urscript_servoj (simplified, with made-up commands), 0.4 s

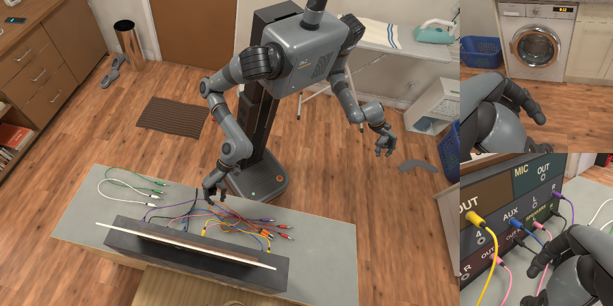R joints -42 18 10 133 -12 -77 122, 293 -508 160, 53 -6 -84, -36 -92 -17, 11, tips 17 27 123, 25 66 124, 6 44 75, -13 40 66. L joints -12 25 -26 125 -19 -80 115, 482 239 167, 48 -30 -83, -35 -93 14, 12, tips 17 -27 123, 25 -66 125, 6 -44 75, -13 -40 67. Torso joints 797. Base. Camera 594 -684 1076, -43 31 -85, 52 85 5
right: servoj([-0.7381, 0.3071, 0.1693, 2.3265, -0.2090, -1.3434, 2.1219])
right: rq_move(226)
right: set_thumb([0.017, 0.027, 0.123])
right: set_index([0.025, 0.066, 0.124])
right: set_middle([0.006, 0.044, 0.075])
right: set_ring([-0.013, 0.040, 0.066])
left: servoj([-0.2178, 0.4368, -0.4612, 2.1895, -0.3364, -1.4048, 2.0004])
left: rq_move(224)
left: set_thumb([0.017, -0.027, 0.123])
left: set_index([0.025, -0.066, 0.125])
left: set_middle([0.006, -0.044, 0.075])
left: set_ring([-0.013, -0.040, 0.067])
set_torso([0.797])
set_base([0.000, 0.000, 0.0000])

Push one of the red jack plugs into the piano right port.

right: servoj([-0.6374, 0.3862, -0.0264, 2.2588, -0.2595, -1.2566, 2.0397])
right: rq_move(227)
right: set_thumb([0.017, 0.028, 0.124])
left: servoj([-0.2191, 0.4372, -0.4612, 2.1881, -0.3364, -1.4024, 2.0011])
left: set_thumb([0.017, -0.026, 0.123])
left: set_middle([0.006, -0.044, 0.074])
set_base([0.000, 0.000, 0.0003])
